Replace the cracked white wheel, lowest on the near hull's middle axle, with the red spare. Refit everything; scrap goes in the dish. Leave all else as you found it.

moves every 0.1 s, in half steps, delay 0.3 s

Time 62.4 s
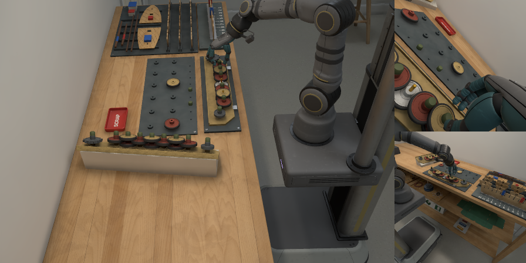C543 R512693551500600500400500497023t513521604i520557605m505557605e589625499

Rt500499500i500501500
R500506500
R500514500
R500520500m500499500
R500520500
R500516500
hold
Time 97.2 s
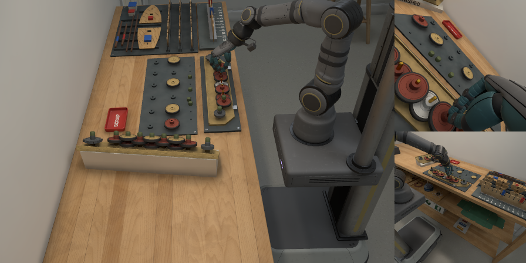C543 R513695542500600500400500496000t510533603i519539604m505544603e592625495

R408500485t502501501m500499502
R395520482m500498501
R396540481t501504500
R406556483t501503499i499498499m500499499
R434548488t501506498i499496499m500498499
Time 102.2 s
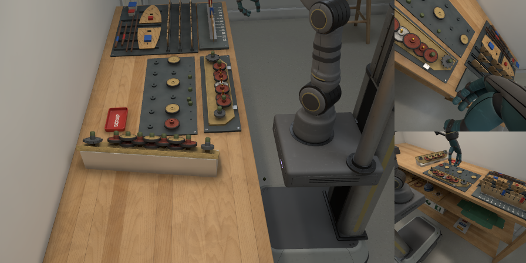C543 R542655574548587511416542534024t513521604i520558605m505558605e586625502

R497542500e500542500
R497554500e502548499
R498560501e502550499
R500558500e502550499
R498554501e500552500
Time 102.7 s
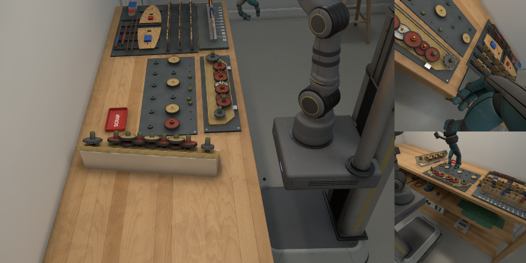C543 R542662574548587510416542534024t513521604i520558605m505558605e586631502

R498554501e500552500
R498550501e498552501
R500550500e500552500
R499552498e500552500
R499552498e500552500
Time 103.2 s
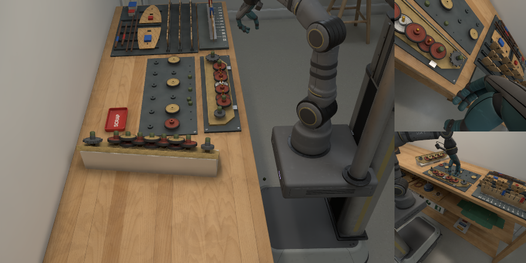C543 R542674574548587510416542534024t513521604i520558605m505558605e586642502

R497552500e500552500
R498548501e498552501
R498550501e498552501
R500548500e498552501
R500540500e497552503
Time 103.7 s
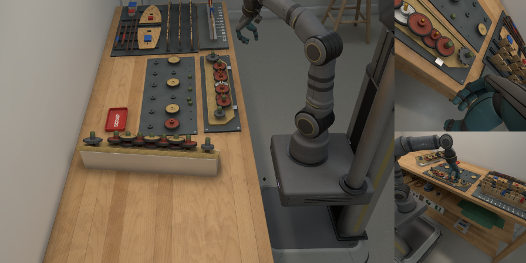C543 R542685574548587510416542534024t513521604i520558605m505558605e586653502

R500526500e497538503
hold
hold
hold
hold
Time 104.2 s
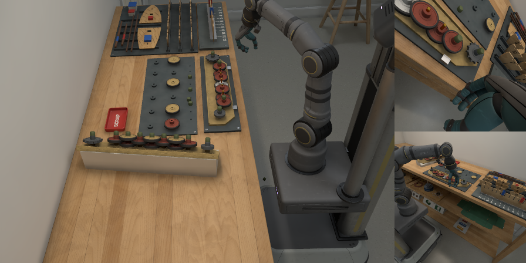C543 R542693574548587511416542534024t513521604i520558605m505558605e586662502

Rt500499501i500502501
Rt500493501i499509502m500494497
Rt500482502i497520502m499482481
Rt500473499i496526499m500480467
Rt500475498i495523497m500487465
Ri495513496
Rm501498490
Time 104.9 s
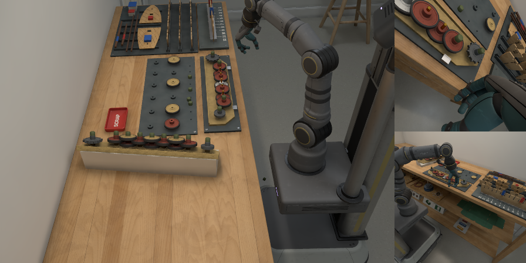C543 R542693574548587510416542534035t512511606i518571608m505545595e586662502

Rm500499495
Rm500499496
hold
hold
hold
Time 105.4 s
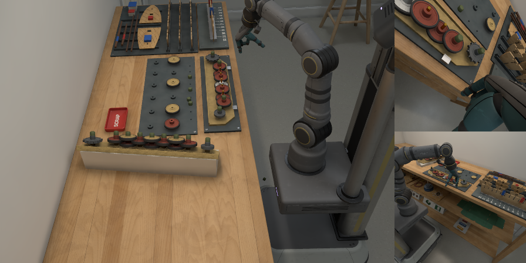C543 R542693574548587510416542534058t512490603i513586605m505536564e586662502

hold
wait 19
R515504503497492503500t500504501i500499500
R535512507495486504500t500510501i500493500
R559532510492478507500t500515501i500489500
R570554511491476508500t500513500
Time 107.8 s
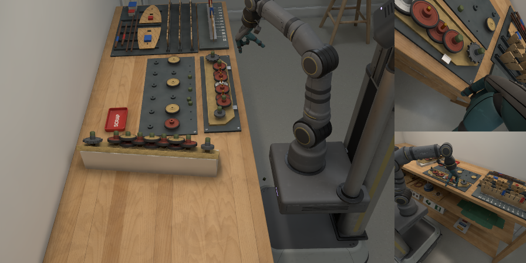C543 R542693574548587510416542533058t512490603i513586605m505536562e586662502

R572576510491474508500t500511500i500491500
R565594505491472508500t500511500i500489500
R554604501491470508500t500513500i500488500
R546612498489470509500t500511500i500489500
R536614496489470509500t500501500i500498500
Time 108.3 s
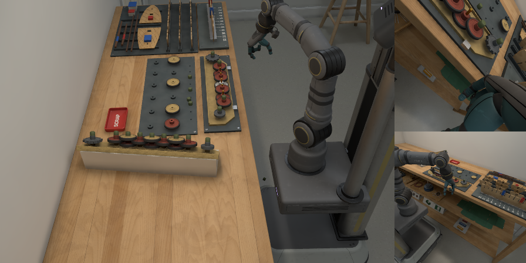C543 R556706576541590513409539514032t512509605i513570606m505536562e591662498

R530618495489468509500t500504499i500495499m500500498
R525618492491468511500t500501500i500497500m500501500
R521618490489466512500i500496500
R516618488489466512500t500504499i500495499m500500499
R512620487488466510500t500501500i500499500m500500501
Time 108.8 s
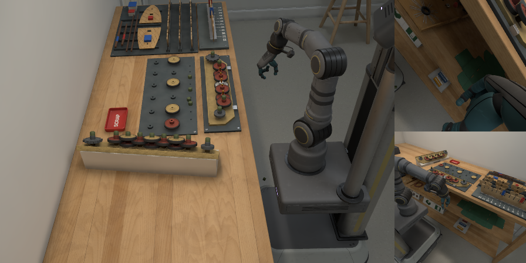C543 R564731575531594514406533490017t513518604i513560605m505536561e591662500

R511620485489466509500t500501500i500501500
R510620484489466509500
R508618482489466509500
R504618480491466511500
R503618479491468511500
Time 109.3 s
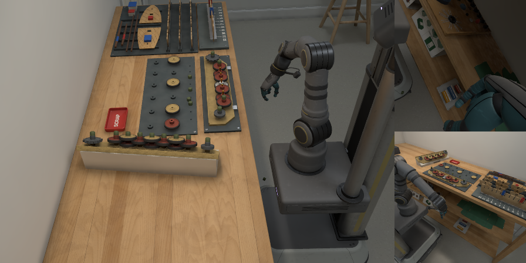C543 R567754573521597513409524466015t513520604i513558605m505537562e586664509

R502618477491468511500
R500618476489468509500
R499618474489468509500
R498618473489470509500
R498616470492472509500e482578577
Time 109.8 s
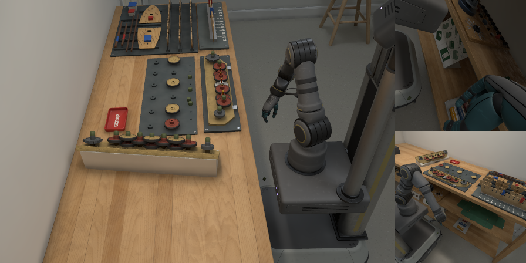C543 R568783568510599508420513441015t513520604i513559605m505537562e577674531

R497616469492474509500e493582572
R497616466492476507500e516582568
R494616463494480505500e539584564
R494614460497484505500e552584558
R492610457498490504500e559584550
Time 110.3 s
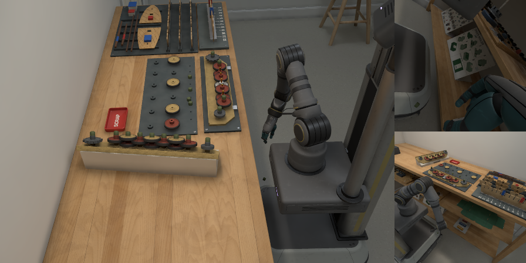C543 R567806562503600503433504426015t513520604i513559605m505537562e574687545

R492608454e559586541
R491596455e556582531
R492582460e548576522
R494560468e543560513
R495544476e533548508
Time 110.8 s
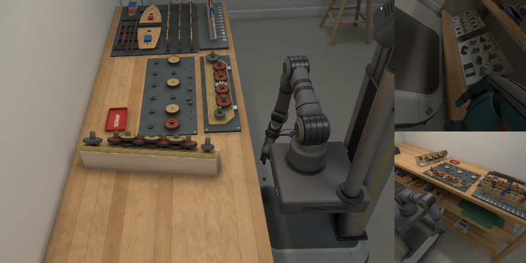C543 R566833552500600500440500420015t513520604i513559605m505537562e587710559

R497526484
hold
hold
hold
hold
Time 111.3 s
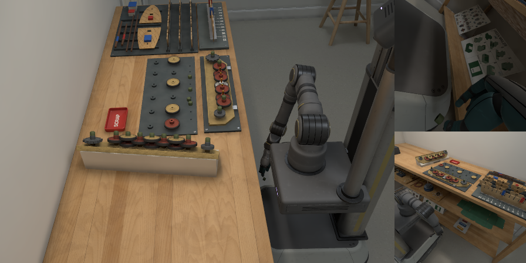C543 R565842547500600500440500420015t513520604i513559605m505537562e593719561

hold
hold
R501498502
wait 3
R500500500500490500500t500502500i500498500
R499500498500480500500t500504499i500497499m500500499e493504501
R499502498500470500500t500502500i500498500m500499500
R499502498500466500500t500503500i500497500m500500499e489510502
R498502501500462500500t500504499i500496499m500500498
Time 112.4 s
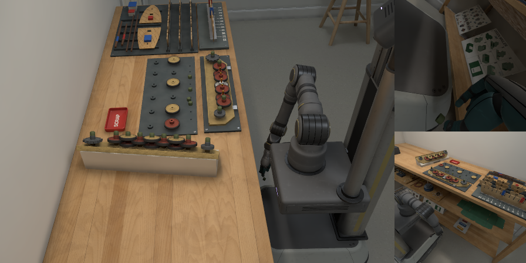C543 R566842547500600500441500420015t513520604i513559605m505537562e593719561

R498502501500460500500t500501500i500499500m500501500e483512502
R498502501500458500500t500498500i500501500m500500501e484508500
R499502498500456500500t500497501
R499502498500456500500e473506499
R500504500500456497500
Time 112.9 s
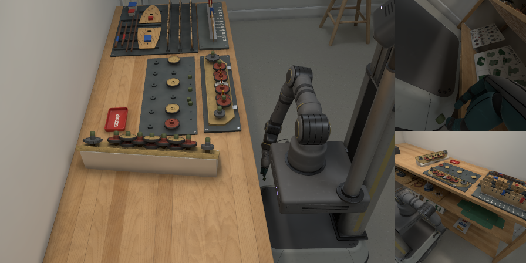C543 R565843547500600500463500407008t513525604i513554605m505537561e589720562

R498504501500456497500e470510499
R498502501500458500500
R497502500500460500500
R499502498500462500500
R499502498500464500500
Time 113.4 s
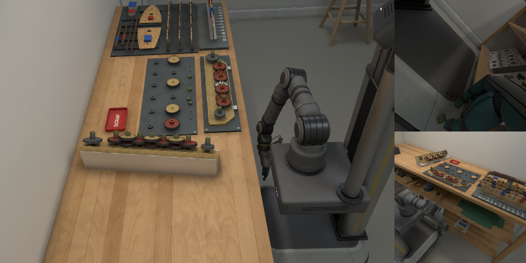C543 R565843547500600500495500400012t513522605i513556605m505536562e584722561

R500502500500470500500
R500500500500480500500
R500500500
hold
hold
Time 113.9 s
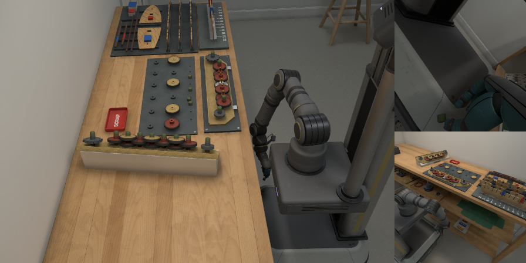C543 R565844547500600500523500403012t513522605i513556605m505536562e578723561

R500500500500490500500
R500502500500480500500e494506500
R500504500500470500500e494510500
R498506501502466499500
R498506501502462499500
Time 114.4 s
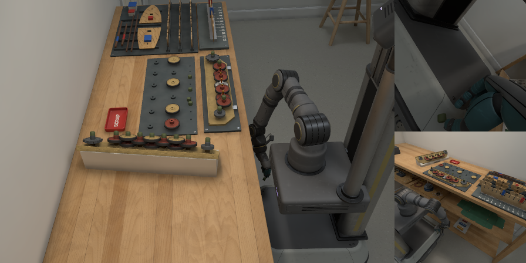C543 R565844547500600500528500404012t513522605i513556605m505536562e576723560

R499506498500460500500
R500506500500460500500
R500506500500460500500
R500506500500460500500e479506494
R499506498500462500500
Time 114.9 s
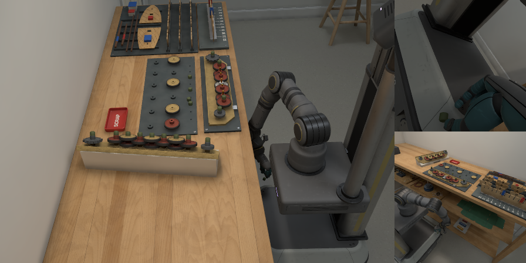C543 R565845547500600500551500414012t513522605i513556605m505536562e572724559

R499504498500464500500e489506496
R500504500502470499500
R500502500502480499500
R498500501500490500500
hold
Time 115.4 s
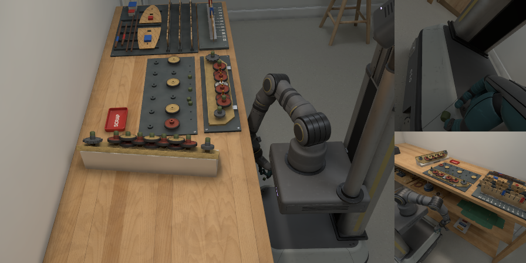C543 R565847547500600500576500435012t513522605i513556605m505536562e567726558

hold
hold
R500500497e515502505
Re543518516
hold
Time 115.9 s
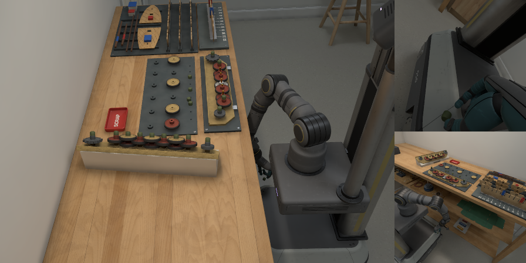C543 R565847547500600500580500440012t513522605i513556605m505536562e566726557

hold
hold
hold
hold
hold
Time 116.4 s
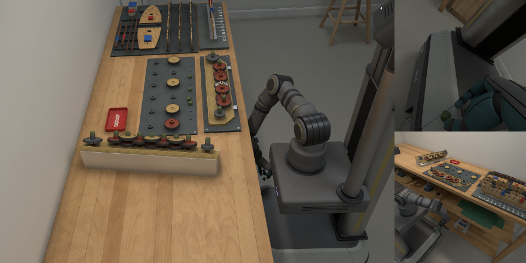C543 R565847547500600500580500440012t513522605i513556605m505536562e572728559

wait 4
R498506501
R498512501e595562513
R497518500e682634499
R498518504e726700450
R495514510e680706403
R498510510
R500506506
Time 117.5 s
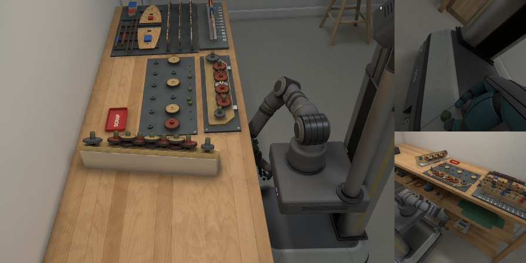C543 R565849545501600498580498440012t513522605i513556605m505536562e585737561

hold
R499502498
Rt500504500i499499500
Rt500506500i500496500
Rt500506500
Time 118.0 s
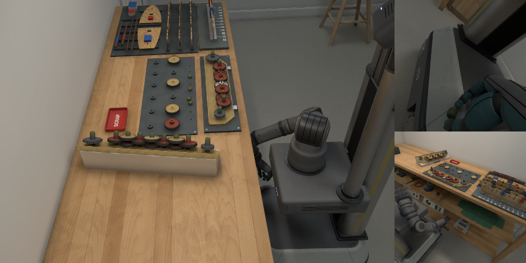C543 R565851547500600500580500439012t513522605i513556605m505536562e607763549

Rt500505500i500496500
Rt500505500i500496500
Rt500505500i500496500
Rt500505500i501495500
Rt500504499i500497499
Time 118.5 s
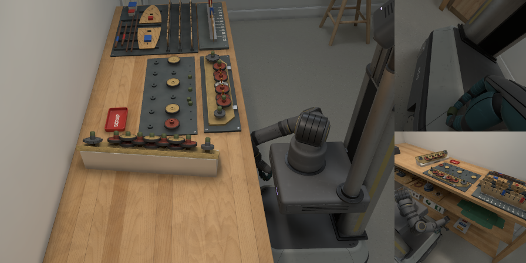C543 R565851547500600500580500440003t513528605i513552605m505536562e607763549

Rt501507497i501494497m500500498
Rm500500497
Rt500509497i501491498
Rm500500497
Rm500500497
hold
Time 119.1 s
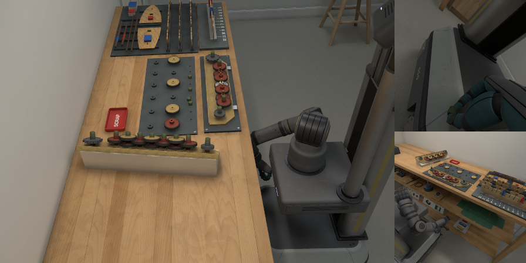C543 R565851547500600500580500440001t513530605i513551605m505537561e607763549

hold
R498494501t501509498m500500497
R498490501e498486510
hold
R499494498
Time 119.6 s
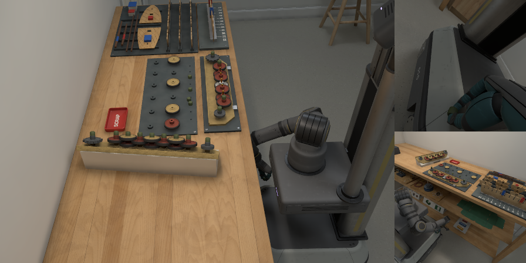C543 R565851547500600500580500440000t512530605i513550606m505537557e607763549

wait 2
R500500500
hold
R500496500
R500488500e500486500
R500474500e500472500
R500458500e500458500
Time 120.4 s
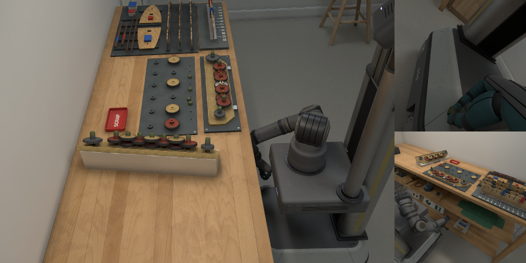C543 R565850547500600500580500440000t512531605i513550606m505537555e607761550

R500444500e501448502
R500436500t502508497m500501500e503442503
R500438500e501442502
R499442498e501444502
R500448500e500448500
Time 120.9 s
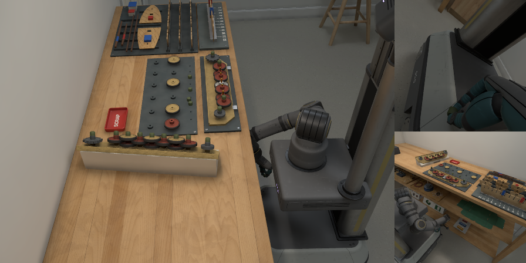C543 R565844547500600500580500440000t512531605i513550606m505537555e607755551

R498450501e498450501
R498452501e499452498
R499448498e500448500
R499448498e500448500
R500448500e500448500
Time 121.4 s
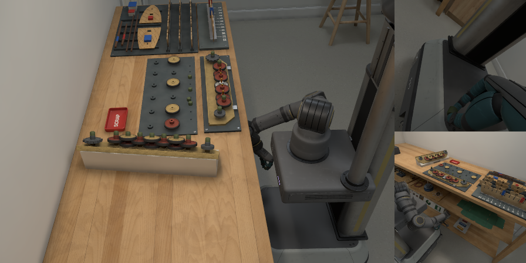C543 R565831547500600500580500440001t513531605i513550606m505537554e607743551

R500448500e500448500
R500448500e500448500
R500452500e499450498
R500462500e495456497
R498476501e495470497
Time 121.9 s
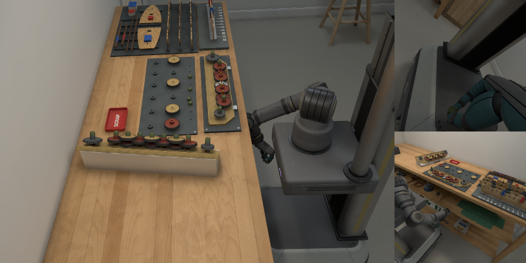C543 R565820547500600500580500440001t513531605i513550606m505537554e607732551

R499488498
hold
hold
hold
R501484510500510500500e507484508
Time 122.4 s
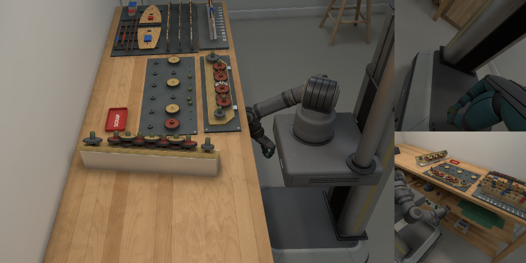C543 R565813547500600500580500440001t513531605i513550606m505537554e607724550

R501468520500520500500e509468516
R505446533500528500500e512442526
R505430543500530500500e511426531
R505414551500532500500e515420527
R505402554500532500500e524430516
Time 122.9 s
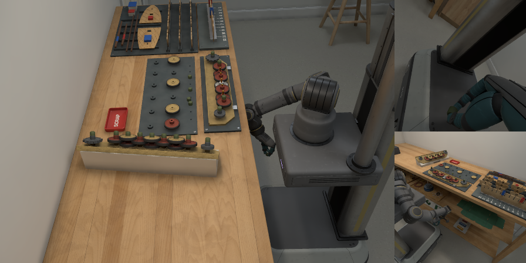C543 R565810548500600500575500434001t513531605i513550606m505537554e607721552

R505396554500534500500e532440507
R506392550500534500500e533450501
R506392547499534498500e536450496
R507390542499536498500e530454495
R504388536499536498500e530454492
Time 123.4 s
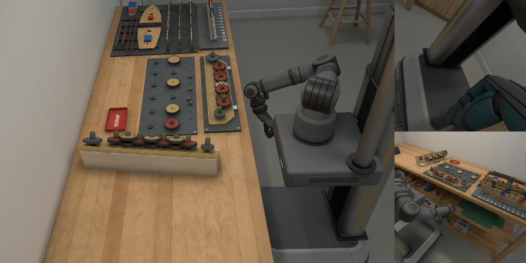C543 R566788561499600501555501417001t513531605i513550606m505538554e613704556

R503386531500536500500e529454491
R501384526500536500500e525440492
R500384521500538500500
R499382517499538498500
R498380513499538498500
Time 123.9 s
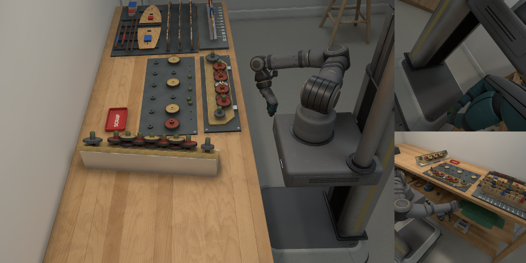C543 R567764568500600500531501405001t513531605i513550606m505538554e620693555

R496378511499538498500
R494376508500538500500
R491374505500538500500
R490374504498538501500
R486374502498538501500
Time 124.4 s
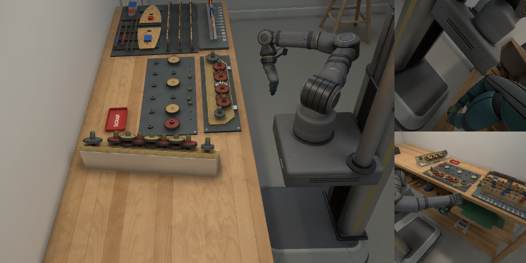C543 R567740571500600500506500400001t513531605i513550606m505538554e624682552

R482374500500538500500e503450479
R475376495500538500500t500507498i502491497e497452481
R469380492499536498500
R463386487497536500500
R453394482498536501500
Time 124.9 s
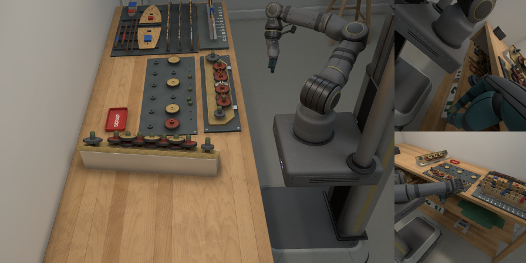C543 R564710572500600501475501403001t513531605i513550606m505538554e626667546

R441406474500536500500
R430416468500534500500
R418430460500532500500
R408442455500532500500
R399454450498530501500
